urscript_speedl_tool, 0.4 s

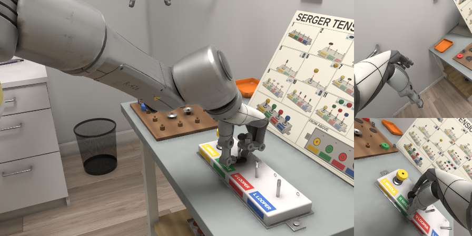R 109 373 616, -1 100 0, 78 0 63, 10, tips 17 32 122, 18 70 123, 7 48 73, -11 45 64. L -96 135 1251, 0 100 0, -97 0 -24, 104, tips 9 10 133, 25 -112 135, 6 -113 135, -11 -113 131. Base. Camera 1222, -2 41 91, 100 4 0

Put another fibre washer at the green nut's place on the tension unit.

speedl(in_tool([0.000, 0.000, 0.000, 0.00, 0.00, 0.00]), a=5) # right
rq_move(217) # right
set_thumb([-0.003, -0.014, 0.000]) # right
set_index([-0.003, 0.012, 0.000]) # right
set_middle([0.000, 0.000, 0.005]) # right
set_ring([0.000, -0.005, 0.006]) # right
speedl(in_tool([0.000, 0.000, 0.000, 0.00, 0.00, 0.00]), a=5) # left
rq_move(0) # left
set_thumb([0.000, 0.000, 0.000]) # left
set_index([0.000, 0.000, 0.000]) # left
set_middle([0.000, 0.000, 0.000]) # left
set_ring([0.000, 0.000, 0.000]) # left
set_base([0.000, 0.000, 0.000])
